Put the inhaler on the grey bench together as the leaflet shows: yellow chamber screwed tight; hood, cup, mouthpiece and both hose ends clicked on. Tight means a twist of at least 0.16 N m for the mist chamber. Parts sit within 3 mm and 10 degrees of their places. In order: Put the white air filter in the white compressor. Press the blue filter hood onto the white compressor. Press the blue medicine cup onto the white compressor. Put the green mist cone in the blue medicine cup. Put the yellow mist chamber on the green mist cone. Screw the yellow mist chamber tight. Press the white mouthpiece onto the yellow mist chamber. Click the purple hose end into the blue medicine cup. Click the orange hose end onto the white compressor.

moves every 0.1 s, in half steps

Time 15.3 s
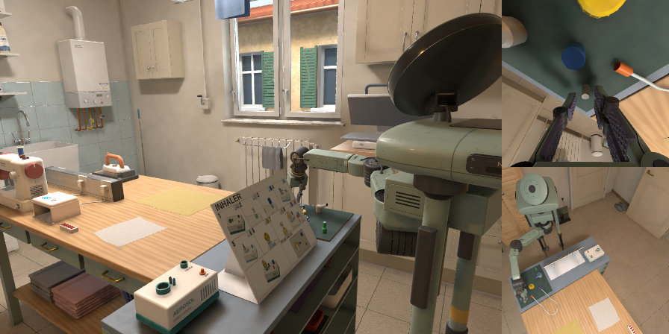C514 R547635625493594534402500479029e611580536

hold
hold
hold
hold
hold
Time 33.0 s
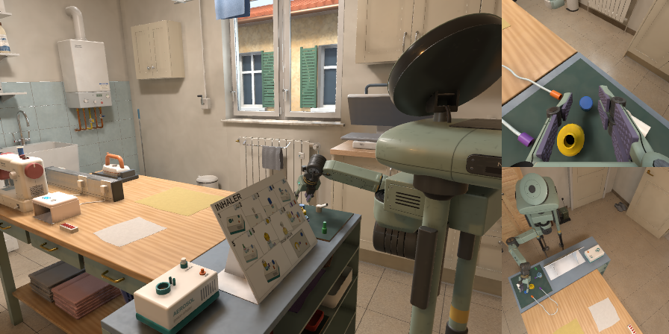C514 R554627608486576564598500521044e640600527

R502512501
hold
hold
hold
R500510500500502500500
R501522502
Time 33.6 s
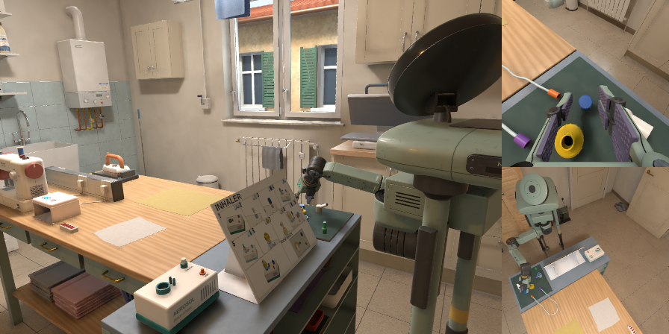C514 R554628608487576564598500520044e641601527

R499534502
R500536500
R500530500
R502520501
R500510500
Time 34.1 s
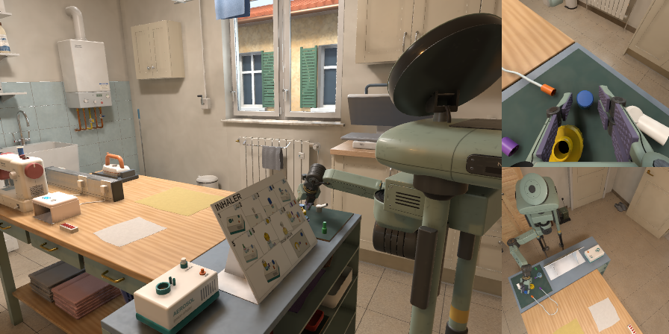C514 R554636608487576564598500520044e641605527

hold
hold
R500500500500500500460
R500500500500500500460
R500500500500500500460
R500500500500500500461
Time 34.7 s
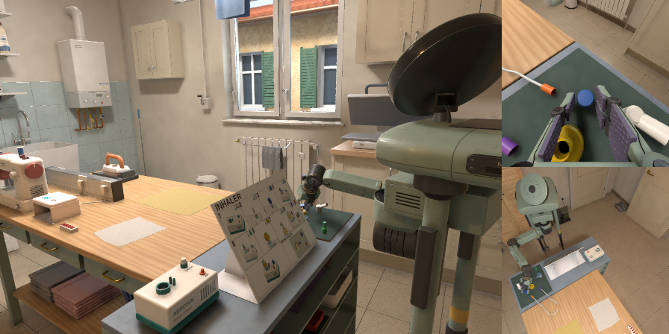C514 R554636608487576564598500520031e641605527

hold
hold
hold
hold
hold
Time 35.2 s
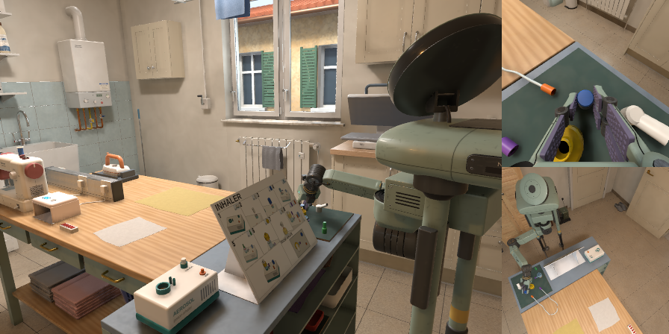C514 R554636608487576564598500520026e641605527

R500492500
R500482500
R500470500
R500466500
R500472500
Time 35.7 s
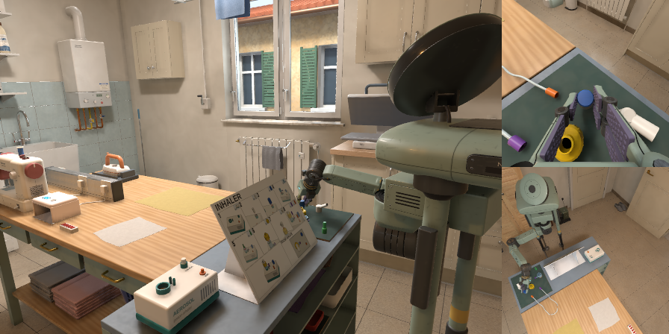C514 R554630608487576564598500520026e641602527

R500484500
R500492500
hold
hold
hold
R497488497
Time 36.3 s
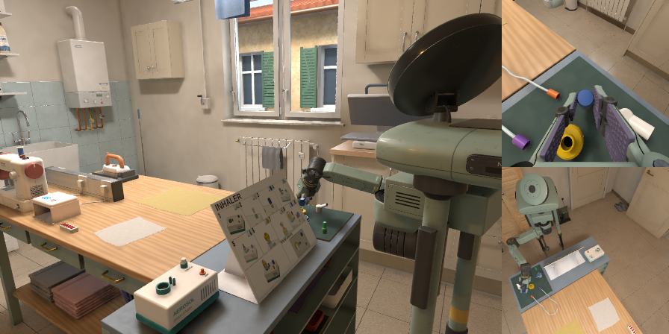C514 R554629608487576564598500520026e640601527

R491474494499498502500
R476452481497496503500
R463436469495492505500
R449422460494490507500
R443416456494490509500
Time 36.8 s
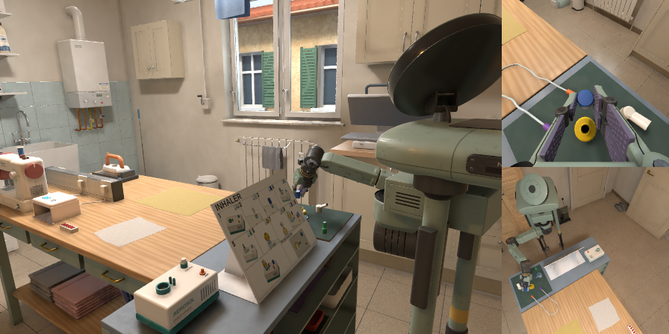C514 R547616602481577561597504525026e637595529

R438414453493490511500
R440416451493488511500
R438416451493488511500
R437416450494488509500
R433422447494488509500
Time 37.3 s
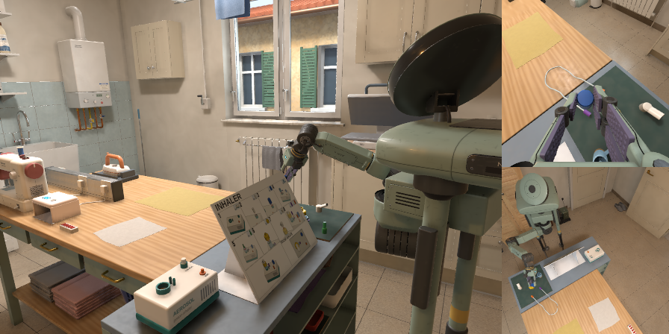C514 R533596591470578555594513533026e628584532

R432428445494488509500
R429436438496486507500
R425444433497484505500
R424456428497484503500e446476509
R421462423497484503500
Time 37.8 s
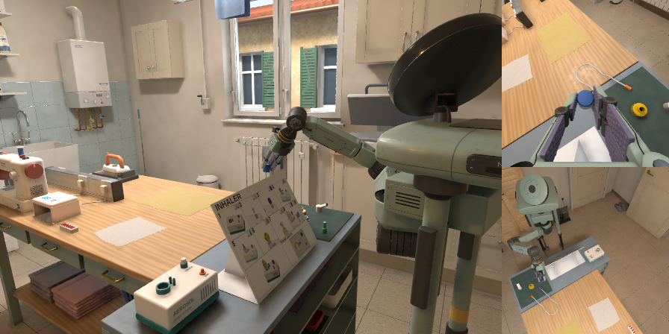C514 R513578573458578546587520544026e616575534

R419472421499484502500
R418480419500484500500
R420488417500484500500
R420494417501482498500
R420500417501482498500
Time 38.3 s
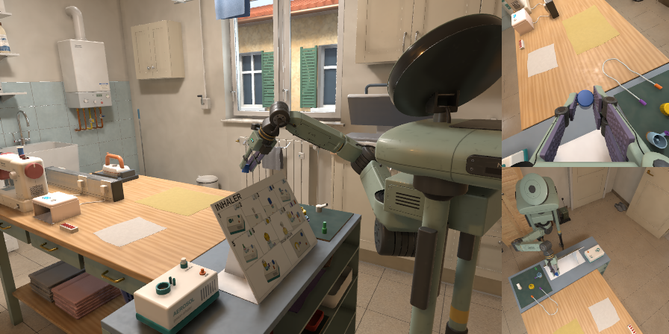C514 R492573552452579540580520556026e600569535

R420506417501484498500e430490498
R423510416501484496500
R423512414503482497500
R423516414503482497500
R423520414503482497500
